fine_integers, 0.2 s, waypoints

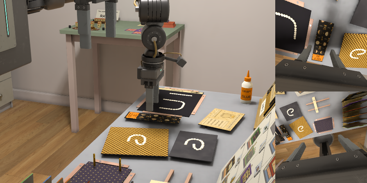R 453 -47 334, 0 0 -100, 0 -100 0, 110. L 455 318 59, 0 0 -100, 8 -100 0, 63. Base. Camera 798 -776 493, -32 89 -33, 94 34 0
45344,-4715,33396,31410,-4,-5,11000,45500,31768,5945,31372,1227,6,6254,0,0,0

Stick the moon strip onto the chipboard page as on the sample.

45343,-4719,33409,31413,-3,0,11000,45607,31814,5126,31333,1232,3,6254,39,0,-10
